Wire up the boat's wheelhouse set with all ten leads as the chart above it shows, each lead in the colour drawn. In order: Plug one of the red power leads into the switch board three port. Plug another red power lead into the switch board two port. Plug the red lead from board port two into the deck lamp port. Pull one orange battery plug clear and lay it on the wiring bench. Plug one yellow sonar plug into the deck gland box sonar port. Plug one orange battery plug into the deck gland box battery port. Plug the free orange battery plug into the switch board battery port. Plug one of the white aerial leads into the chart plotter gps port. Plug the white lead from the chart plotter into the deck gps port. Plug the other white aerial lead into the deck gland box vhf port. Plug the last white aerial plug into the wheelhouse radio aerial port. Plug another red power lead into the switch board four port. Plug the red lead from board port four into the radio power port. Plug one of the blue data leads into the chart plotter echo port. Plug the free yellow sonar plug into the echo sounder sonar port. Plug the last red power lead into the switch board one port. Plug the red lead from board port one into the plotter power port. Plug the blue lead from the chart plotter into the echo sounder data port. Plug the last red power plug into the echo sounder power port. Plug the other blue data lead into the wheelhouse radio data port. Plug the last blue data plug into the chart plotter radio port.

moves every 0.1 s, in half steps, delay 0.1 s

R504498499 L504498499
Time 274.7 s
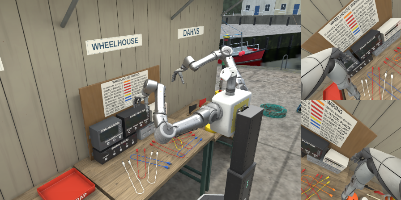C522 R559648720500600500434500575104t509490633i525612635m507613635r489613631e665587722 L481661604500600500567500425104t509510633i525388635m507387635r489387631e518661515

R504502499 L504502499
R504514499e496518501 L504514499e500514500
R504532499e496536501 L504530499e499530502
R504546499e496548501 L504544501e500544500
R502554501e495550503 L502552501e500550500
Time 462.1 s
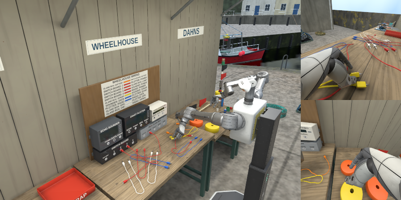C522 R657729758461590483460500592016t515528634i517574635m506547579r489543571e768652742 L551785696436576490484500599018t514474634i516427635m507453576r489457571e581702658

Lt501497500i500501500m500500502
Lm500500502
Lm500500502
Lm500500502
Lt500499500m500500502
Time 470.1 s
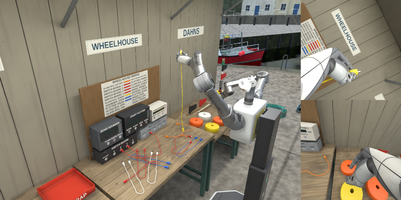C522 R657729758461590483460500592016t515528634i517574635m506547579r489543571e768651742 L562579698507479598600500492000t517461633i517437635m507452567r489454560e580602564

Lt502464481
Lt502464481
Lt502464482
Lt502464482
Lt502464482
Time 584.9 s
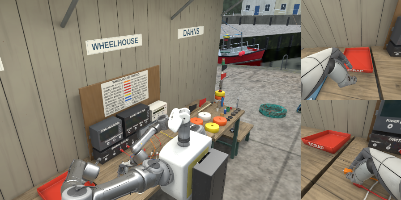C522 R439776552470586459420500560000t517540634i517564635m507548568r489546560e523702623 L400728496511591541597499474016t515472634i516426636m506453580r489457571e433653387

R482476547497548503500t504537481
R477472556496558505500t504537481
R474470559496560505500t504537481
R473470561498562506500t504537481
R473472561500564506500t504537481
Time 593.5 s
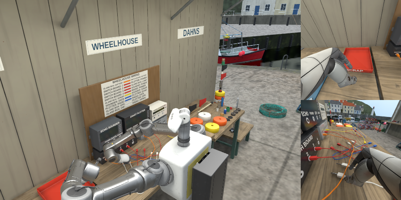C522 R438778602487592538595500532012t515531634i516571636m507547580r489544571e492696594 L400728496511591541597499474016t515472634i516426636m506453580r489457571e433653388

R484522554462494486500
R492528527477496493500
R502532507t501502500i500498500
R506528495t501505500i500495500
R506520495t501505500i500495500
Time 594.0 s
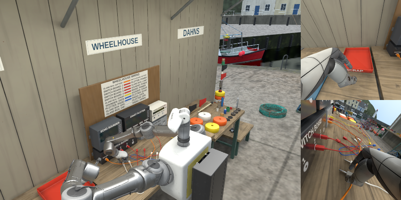C522 R435786608493598520594500535009t516532634i517569636m507547580r489544571e492702591 L400728495511591541597499474016t515472634i516426636m506453580r489457571e433653387

R505510497t501505500i500495500
Rt500504499i500496499
Rt501509497i502490497m500500498r500500498
Rt501515495i502485494m500500496r500500497
R500498508t501516495i503484494r500500497
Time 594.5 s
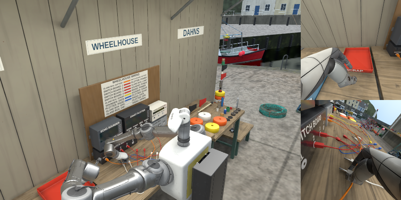C522 R436787608492598521594500535002t516537634i517564635m507547578r489544569e492703591 L400728496511591541597499474016t515472634i516426636m506453580r489457571e433653387

R497498518t501516495m500500497r500500497
R494496525t501516495m500500497r500500497
R493496531t501516495m500500497r500500497
R493496531t501516495m500500497r500500497
R495498524t501513496i502488496
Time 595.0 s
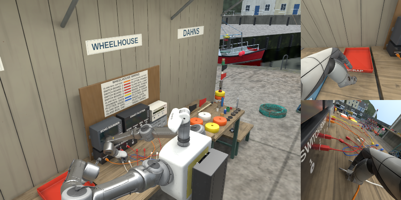C522 R433787615492598520594500535002t516538634i518563635m507547573r489544565e490704587 L400728496511591541597499474016t515472634i516426636m506453580r489457571e433653387

R498496512t500505499i500495499m500500501r500500501
R503496505t500499500i499500500
Ri500500499
Rt500499500i500500499
Rt500499500i500501500
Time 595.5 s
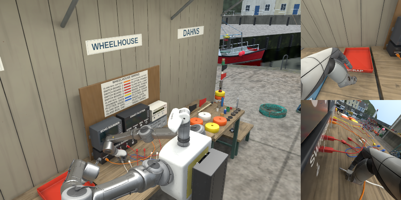C522 R432787616492598521594500535005t516535634i517565635m507547574r489544566e489705586 L400728496511591541597499474016t515472634i516426636m506453580r489457571e433653387

Rt500498499i500503500
Rt500497499i500504500
Rt500497500i500503500m500500501r500500501
Ri499502500m500500502r500500503
Rm500499504r500500504
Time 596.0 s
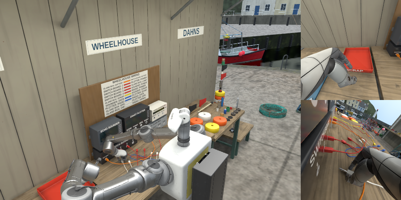C522 R432787616492598521594500535010t516532634i517569635m507547575r489544567e489705586 L400728496511591541597499474016t515472634i516426636m506453580r489457571e433653387

Ri499501500r500500504
R504498499501500502500m500500502
R506498494513500506500m500501502
R509500490526500510500r500500501
R510502486540500514500
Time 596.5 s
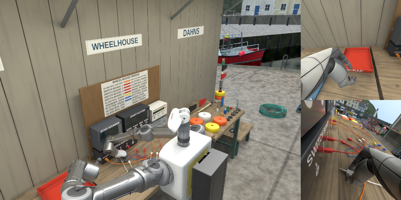C522 R432787616488595530594500535011t515532634i517570635m507547579r489544571e490703588 L400728496511591541597499474016t515472634i516426636m506453580r489457571e433653387

R512502483547500518500
R510502482545500518500t500499500
R508502488536500513500
R504500493521500506500
R505500497508502502500
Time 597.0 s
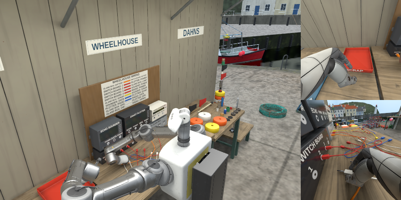C522 R433787613477577559593500536011t515531634i517570635m507547579r489544571e489703586 L400728495512591541597499474016t515472634i516426636m506453580r489457571e433653387

R504498501502502501500
Rm500500501
Rt500501500
R504500499t501504500i500497500
hold
Rt501504500i500496500
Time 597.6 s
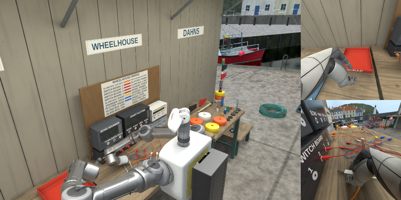C522 R433787614477577560594500535009t516532634i517568635m507547580r489544571e489704586 L400728496511591541597499474016t515472634i516426636m506453580r489457571e433653387

Rt500504500i500496500
Rt500503499i500497499
Rt501515495i502486495m500500498r500500498
Rt503529488i505473488m500500496r500500497
Rt503526490i505476490r500500497
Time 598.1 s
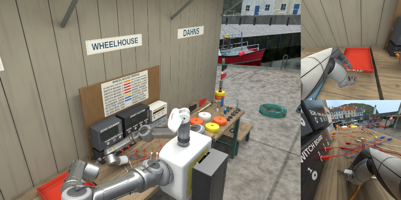C522 R433788614477577560594500535002t516537633i517564634m507547579r489544570e489704586 L400728496511591541597499474016t515472634i516426636m506453580r489457571e433653387

R502492499506500502500t502517494i503484494m500500497r500500497
R503484497511500505500t501517494m500500497r500500497
R506472495524500510500t501517494m500500497r500500497
R507464492536500513500t502517494m500500497r500500497
R507462490538500514500t502519493i503482493m500500497r500501497
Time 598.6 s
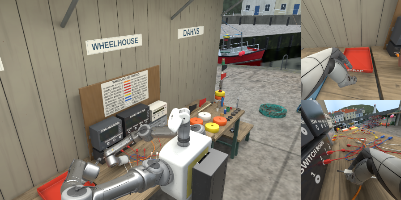C522 R434782613473564571594500535002t517538633i518563635m507548574r489544565e488702584 L400728496511591541597499474016t515472634i516426636m506453580r489457571e433653387

R507466492534500512500t502523491i503478491m500500497r500501497
R506478495522500509500t501517494i502484494m500500497r500501497
R505492497t501517494m500500497
Rt501517494m500500497r500501498
Rt501517494m500501498
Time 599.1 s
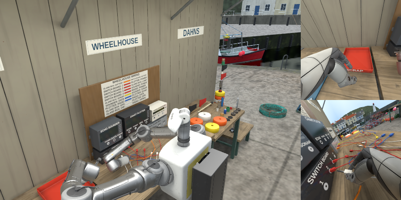C522 R434777612469550581593500536002t517538633i517563635m507548569r489546561e486701581 L400728496511591541597499474016t515472634i516426636m506453580r489457571e433653388

Rt501517494r500502499
Rt501517494
R504486495502500501500t501517494
R507464490506500502500t501517494i503483494
R512436483509498505500t501517494
R515412477513494506500t501519493i503481492
R517392478517488507500t502523491i504477490
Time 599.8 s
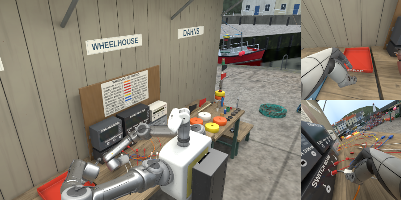C522 R435768609467546583593501537002t517538633i518563635m507549568r489547560e486692584 L400728496512591541597499474016t515472634i516426636m506453580r489457571e433653387

R521376486520480508500t502527489i504474488e499386510 Le496500505
R524364491522472511500t503531486i506471485e503370503
R525360493521470513500t504534484i507467483e509360490
R525362495521470513500t504537481i506464480e515356473
R524360497521470515500t504537481i507464480e523358465
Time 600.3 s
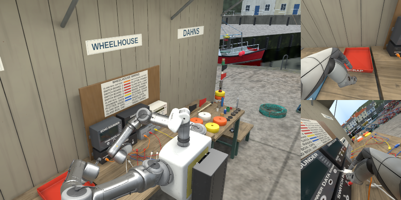C522 R439734606445527579582501557001t517538633i517563635m507549568r489547560e488657584 L400728496512591541597499474016t515472634i516426636m506453580r489457571e433653387

R524360497520470517500t504537481e535368473
R524360497518470516500t504537481
R524362497518470518500t504536481
R521362498515472519500t504536481i507464479
R517362499515476519500t504536481
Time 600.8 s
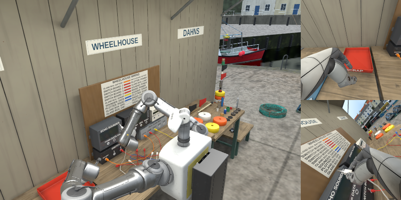C522 R444697604422505562562501578001t517539633i518563635m507549568r489547560e502624580 L400728496512591541597499474016t515472634i516426636m506453580r489457571e433653388

R513362500514478521500t504536481
R511362499514480521500t504536481
R510362501513482521500t504536481e579426487
R510360503511484520500t504536481e590430488
R510360503507482512500t504536481e606440509
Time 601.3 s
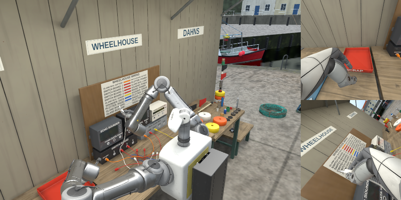C522 R446660604412484545546500589001t517539633i517563635m507549568r489547560e524602577 L400728496512591541597499474016t515472634i516426636m506453580r489457571e433653388

R510358501503482505500t504536481
R512358502499482502500t504536481
R510362501499482502500t504536481e616476531
R508368500502486501500t503536481e600490535
R506380502502490501500t503536481e576500532
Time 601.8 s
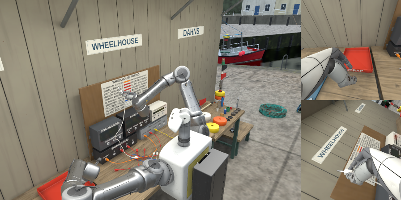C522 R447627603407479532532501595001t517539633i517563635m507549568r489547560e551593582 L400728496511591541597499474016t515472634i516426636m506453580r489457571e433653388

R504396501500494500500t503536482e553506527
R504408501t503536482
R504410501t503536481
R506408500t503536481e520500504
R506408500t503536481e511506512
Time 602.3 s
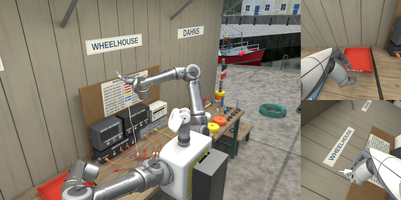C522 R447597603406480527528500596001t517539633i517563635m507549568r489547560e566593586 L400728496512591541597499474016t515472634i516426636m506453580r489457571e433653388

R506416502t503536482e503510518
R505430504t503536482
R506450502t503536482
R505474497t503536482
R505492497t503536482
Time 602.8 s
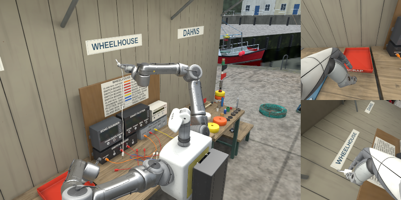C522 R447579604406480528528501596001t517539633i517563635m507549568r489547560e568593588 L400728496511591541597499474016t515472634i516426636m506453580r489457571e433653388

Rt503536482
Rt503536482
Rt503536482
Rt503536482
R506498502t503536482
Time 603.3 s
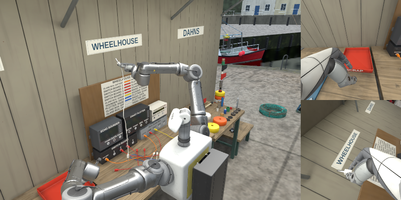C522 R447579603406479527528500596001t517539633i517563635m507549568r489547560e568593588 L400728496511591541597499474016t515472634i516426636m506453580r489457571e433653388

Rt503536482
Rt503536482
Rt503536482
Rt503536482
Rt503536482
